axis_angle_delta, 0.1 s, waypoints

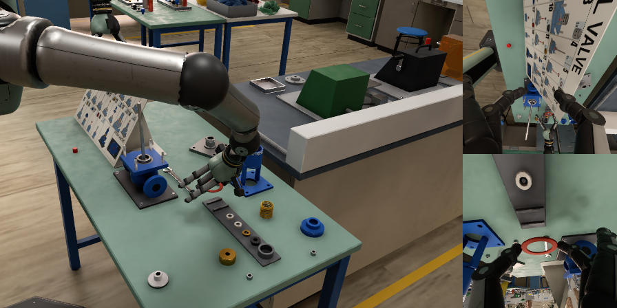R 563 -191 78, -2 50 -86, -100 1 3, 58, tips 0 -39 145, 23 92 137, 0 37 146, -23 92 137. L 462 301 301, 0 -26 -97, 100 0 0, 47, tips 0 33 145, 23 -103 129, 0 -32 147, -23 -103 129. Base. Camera -8 -1040 778, 51 70 -50, 83 -56 7

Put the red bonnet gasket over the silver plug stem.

right position: -1.5 2.0 3.9; rotation: 0.86 -0.48 0.14 0.3; gripper: 4.4; thumb: 0.0 0.4 0.0; index: 0.0 0.0 0.0; middle: 0.0 -0.4 0.0; ring: 0.0 0.0 0.0
left position: 0.0 0.0 0.0; gripper: 4.8; thumb: 0.0 0.0 0.0; index: 0.0 0.0 0.0; middle: 0.0 0.0 0.0; ring: 0.0 0.0 0.0
base: 0.0 0.0 0.0
